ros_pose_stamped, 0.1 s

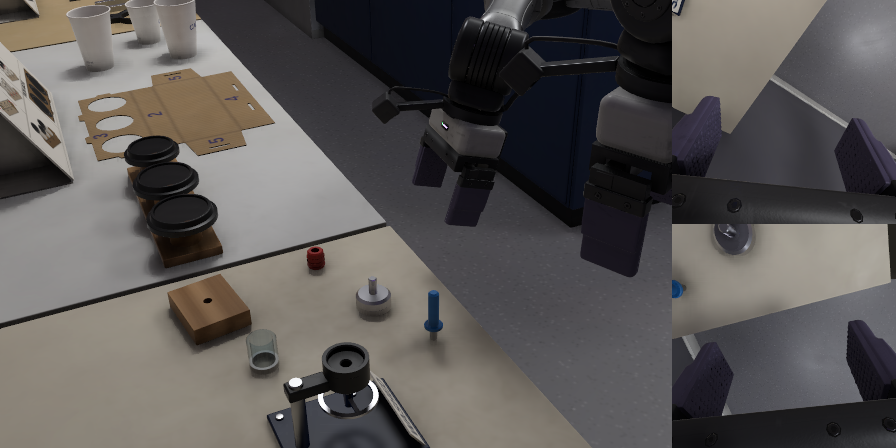R 407 -371 107, 29 -2 -96, -9 -100 -1, 94. L 447 0 283, 1 -3 -100, -90 -43 1, 94. Camera 818 389 591, -29 -81 -52, -93 37 -6
right_pose: {position: {x: 0.4075, y: -0.3712, z: 0.1074}, orientation: {x: 0.988, y: -0.045, z: 0.148, w: 0.003}}
right_gripper: {position: 0.0940}
left_pose: {position: {x: 0.4475, y: 0.0005, z: 0.2826}, orientation: {x: 0.844, y: -0.536, z: 0.012, w: 0.011}}
left_gripper: {position: 0.0940}

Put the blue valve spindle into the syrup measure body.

right_pose: {position: {x: 0.4314, y: -0.3252, z: 0.1129}, orientation: {x: 0.978, y: -0.039, z: 0.205, w: 0.009}}
left_pose: {position: {x: 0.4474, y: 0.0002, z: 0.2834}, orientation: {x: 0.844, y: -0.536, z: 0.013, w: 0.011}}
